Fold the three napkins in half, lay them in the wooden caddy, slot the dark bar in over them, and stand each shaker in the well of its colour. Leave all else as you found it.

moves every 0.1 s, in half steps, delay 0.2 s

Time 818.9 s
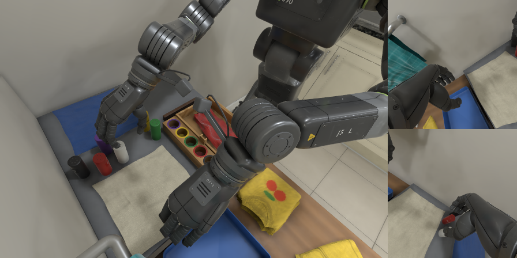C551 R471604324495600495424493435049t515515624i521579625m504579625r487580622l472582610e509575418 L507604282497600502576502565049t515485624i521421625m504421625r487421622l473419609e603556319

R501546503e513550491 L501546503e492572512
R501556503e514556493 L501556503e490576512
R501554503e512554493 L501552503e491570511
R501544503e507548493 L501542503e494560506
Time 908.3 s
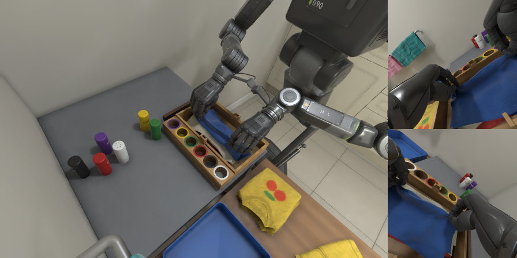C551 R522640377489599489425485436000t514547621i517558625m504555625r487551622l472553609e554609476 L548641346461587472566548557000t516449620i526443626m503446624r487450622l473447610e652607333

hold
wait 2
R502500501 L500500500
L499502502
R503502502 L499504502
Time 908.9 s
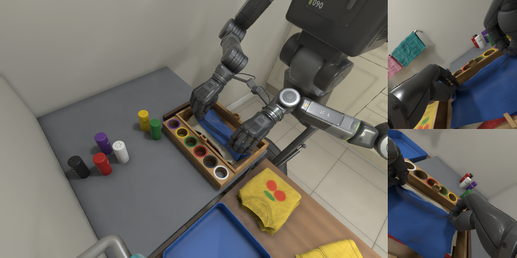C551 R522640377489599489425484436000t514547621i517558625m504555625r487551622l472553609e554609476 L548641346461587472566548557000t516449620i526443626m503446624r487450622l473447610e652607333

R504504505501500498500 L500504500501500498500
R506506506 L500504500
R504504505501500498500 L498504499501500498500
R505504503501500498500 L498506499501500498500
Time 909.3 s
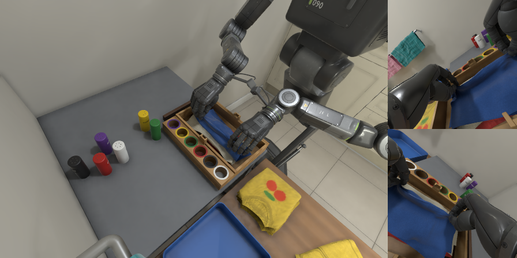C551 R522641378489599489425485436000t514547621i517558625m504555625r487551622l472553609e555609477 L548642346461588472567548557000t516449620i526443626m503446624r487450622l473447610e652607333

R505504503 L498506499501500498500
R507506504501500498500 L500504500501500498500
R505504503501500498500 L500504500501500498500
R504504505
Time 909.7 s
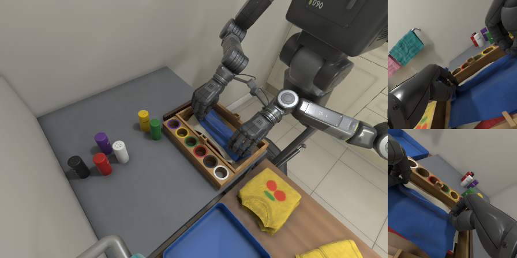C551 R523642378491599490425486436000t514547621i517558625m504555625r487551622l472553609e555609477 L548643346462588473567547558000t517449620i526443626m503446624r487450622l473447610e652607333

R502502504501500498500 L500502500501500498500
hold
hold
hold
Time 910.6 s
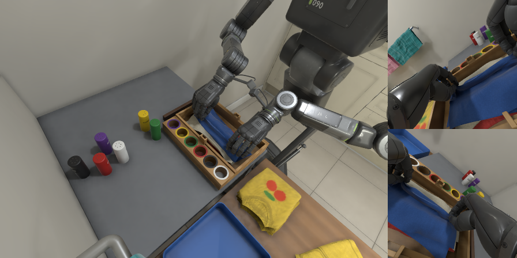C551 R524643379492599491424488436000t514547621i517558625m504555625r487551622l472553609e556610477 L548644345463589473568545558000t517449620i526443626m503446624r487450622l473447610e651607333

R490498494 L494500494
R490498494 L493500493
R490498494 L493500496
R491498492 L493500496
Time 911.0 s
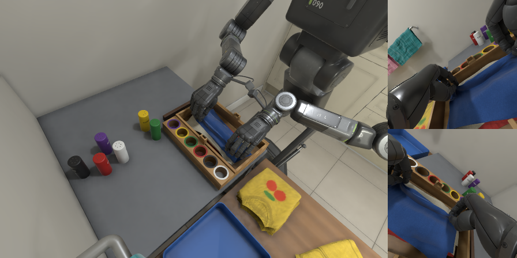C551 R522643377492599491424488436000t514547621i517558625m504555625r487551622l472553609e555609476 L546645344463589473568545558000t517449620i526443626m503446624r487450622l473447610e651607333

R492498495 L496500495
R493498496 L496500495
R495498497
L498498499
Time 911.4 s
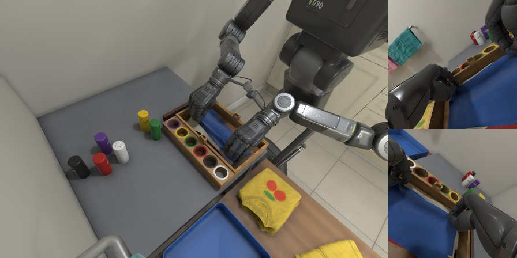C551 R520643376492599491424488436000t514547621i517558625m504555625r487551622l472553609e554609474 L545645343463589473568545558000t517449620i526443626m503446624r487450622l473447610e650607333

hold
R500500500
hold
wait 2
R501500503t505520490i502481493 L502500501t502482490i494518492m501506497r500499500
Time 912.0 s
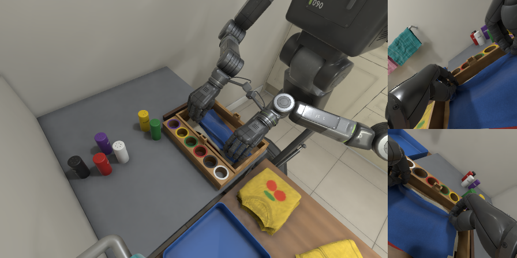C551 R519643375492599491424488436000t514547621i517558625m504555625r487551622l472553609e554609474 L545645343463589473568545558000t517449620i526443626m503446624r487450622l473447610e649607332

R501502503t503508497i502487496m500497499r500503500l500504500 Lt500495498i494511496m501502499r500496500l499497500
R502502504t502492502i503498499m500504500r500508500l500506500 L502500504t499512503i496501498m501496500r500492500l500494500
R504500505t501489503i503500500m500503500l500506500 L502498504t499515504i497500499m501497501
R505496503t501482503i503506500m500508500r500508500l500507500 L502496504t501523505i498495499m501492501r500492500l500493499
R505494503t500490502i501504501m500503501r500503500l500504500 L502494501t500511502i499496500m500496500r500496500l500495500
R503492502t500492500i500507500m500506500r500507500l500508500 L502492501t500509500i500493500m500493500r500493500l499491500
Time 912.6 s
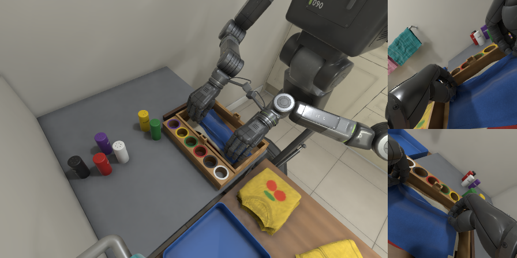C551 R520644376492599491424488436001t515541623i520557625m504557625r487557622l472558609e554609474 L545645343463589473568545558000t515458622i522443625m504443625r487443621l473442610e650607333

R502490504t500499500i500502500m500501500r500503500l500504500 L503488502t500501500i500498500m500498500r500497500l500496500
R501484503501500498500t500497500i500504500m500504500r500505500l500505500 L503484502501500498500t500503500i500496500m500496500r500495500l500495500
R501480503502500497500m500503500 L503480502502500497500l500497500
R501472503504500498500 L503472499502500497500e494492487
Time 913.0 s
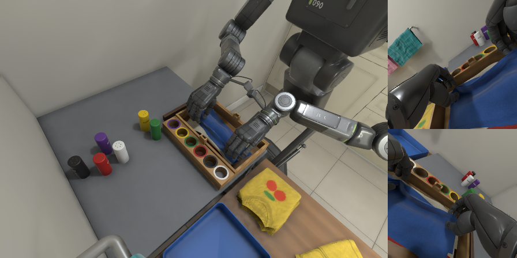C551 R521642376492599491424488436019t515529624i521564626m504563625r487564622l472566609e554609475 L545644343463589473568545558020t515471624i521436625m504436625r487436621l473434609e650607332

R500466504504500498500 L504464500502500497500e495490482
R498460506503500495500 L507456500505500496500
R497460508503500495500 L507454500506500494500
R499462509502500497500 L508456498506500494500
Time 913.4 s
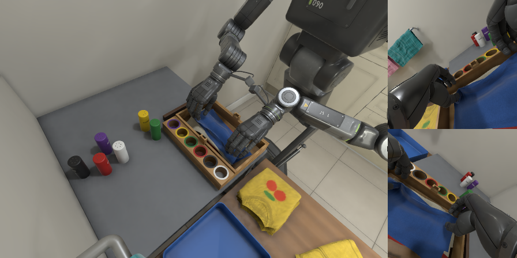C551 R521637377493600493424490435023t515528625i521566626m504566625r487567622l472568609e552608473 L546639343465590475569543559023t515472624i521434625m504434625r487433622l473431609e649605330

R499468509504500498500 L508462498503500495500
R500480507e485490498 L506476499
R499490502501500498500
hold
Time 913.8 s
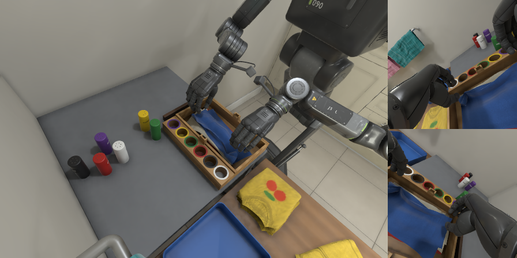C551 R520630379496600495424494435023t515528625i521566626m504566625r487567622l472568609e550607473 L548630343469592478570538560023t515473624i521434625m504434625r487433622l473431609e649604328

L500498500
R502498501
R503498502501500498500t500499500i500501500m500501500r500501500l500502500
R505498503504500498500
R506498502505500496500t500497500i500503500m500503500r500503500l500503500
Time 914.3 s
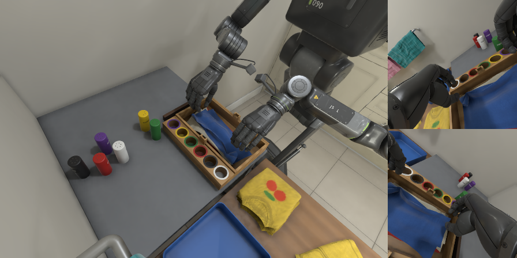C551 R520629379497600495424495435023t515528625i521566626m504566625r487567622l472568609e548606472 L548629343469593478570538560023t515473624i521434625m504434625r487433622l473431609e649604328

R508498503506500494500m500502500
R511500505507500493500t500496500i500504500m500504500r500504500l500503500
R513500506508500491500
R513502506509500489500t500496500i500504500m500504500r500503500l500504500
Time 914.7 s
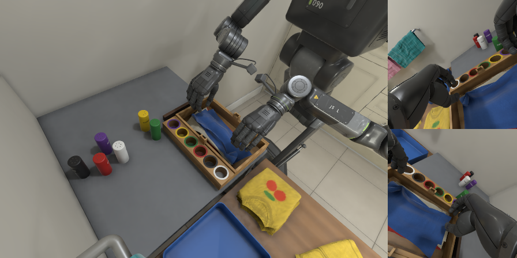C551 R522629379500600498424499435028t515525625i521569626m504569625r487569622l472571609e548605471 L548629343469592478570538560023t515473624i521434625m504434625r487433622l473431609e649604328

R513502506510500488500r500503500
R515504507512500489500t500496500i500503500m500503500r500503500l500504500
R515506507513500487500t500496500i500503500m500503500r500503500l500504500
R513508509513500487500t500496500i500503500m500504500r500503500
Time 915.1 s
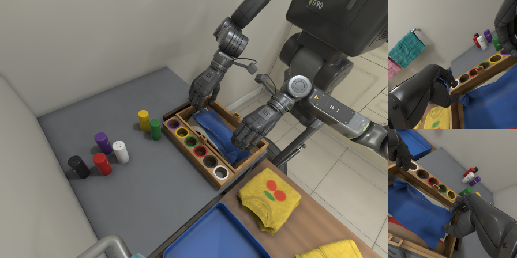C551 R524630381507600505424508435036t515521625i521573626m504573625r487573622l472575609e547605469 L548629343469592478570538560023t515473624i521434625m504434625r487433622l473431609e649604328

R513508509511500486500t500496500i500504500m500504500r500504500l501504500
R513510509513500487500t500497500m500503500
R513510509514500485500t500496500i500504500m500504500r500504500l500504500
R513512509512500484500t500496500i500504500r501504500l500503500
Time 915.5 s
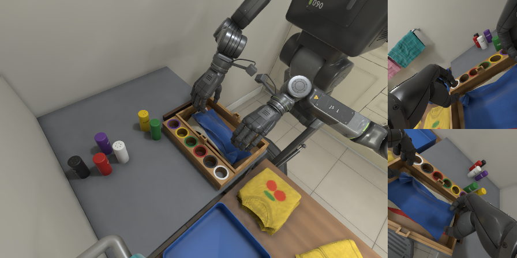C551 R527632382516598513425521437045t515517625i521577626m504577625r487577622l472580609e547605466 L548629343469593478570538560023t515473624i521434625m504434625r487433622l473431609e649604328

R513512509511500486500t500496500i500504500m500504500r501504500l500504500
R512516510511500486500t500496500i500503500m500503500r500503500l500503500
R511518509511500486500t500496500i500504500m500504500r500504500l500503500
R509522508511500486500t500496500i500504500m500504500r500504500l501501500
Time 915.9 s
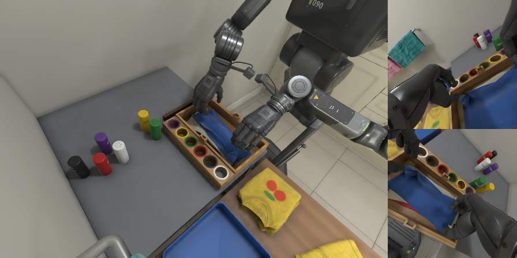C551 R530634384526594522428534439054t515512625i521582626m504582625r488582622l472584609e547604463 L548629343469593478570538560023t515473624i521434625m504434625r487433622l473431609e649604328

R507524507510500488500l500502500
R506526506507500493500
R502524504
R502522501
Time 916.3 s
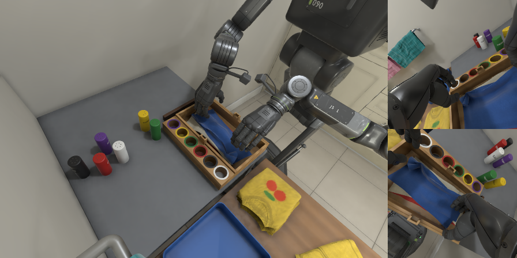C551 R533639386534589529432545442063t514508625i521586626m504586625r488587622l473588609e548605461 L548629343469593478570538560023t515473624i521434625m504434625r487433622l473431609e649604328

R502520501
R501514503
hold
R499502502
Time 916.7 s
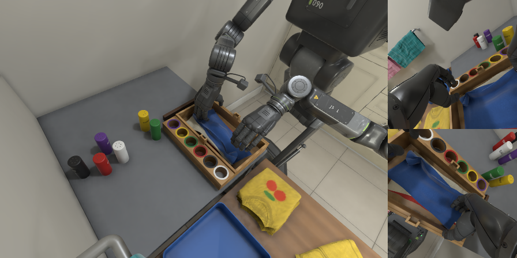C551 R533643386536588530433547443064t514507625i521586626m504587625r488587622l472589609e549605461 L548629343469593478570538560023t515473624i521434625m504434625r487433622l473431609e649604328

Ri500500499
R502500501
hold
hold
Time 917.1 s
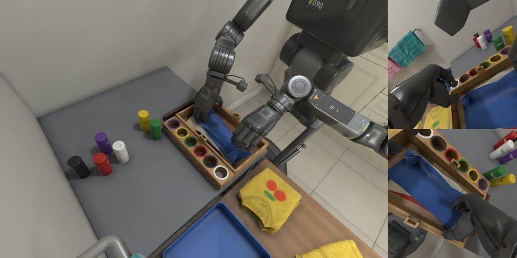C551 R533644386535589530432547443064t514507625i521586625m504587625r488587622l472589609e549605461 L548629343469593478570538560023t515473624i521434625m504434625r487433622l473431609e649604328

Ri499500500
R503498502
hold
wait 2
R499502502
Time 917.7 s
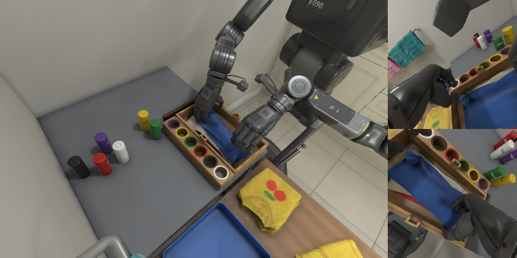C551 R533644386535589530432547443064t515507625i520586625m504587625r488587622l472589609e549606462 L548629343469593478570538560023t515473624i521434625m504434625r487433622l473431609e649604328

R499504502t500501500i501499501m500499500r500499500l500499500
R499506502t501504500i500496501r500493500l500494500
R502506501t501510500i500494500m500497500l500494500
Rt501521498i500489499m500495499
R502506504t502525497i500489499m500494499r500498500l500498500
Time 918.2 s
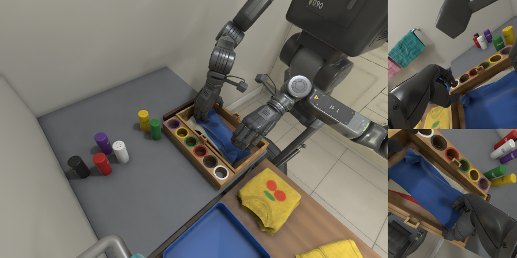C551 R533645386535588530432547443062t515507625i521584626m504586625r488583622l472584610e549606462 L548629343469592478570538560023t515473624i521434625m504434625r487433622l473431609e649604328

Rt503534494i500486498m500491499r500497500l500497500
R502510504t503529495m500492500r500494500l500494500
R501512503t502523497i500496500r500493500l500493500
R501516503499500502500t501503500i500509502m500500501r500499500l500499500
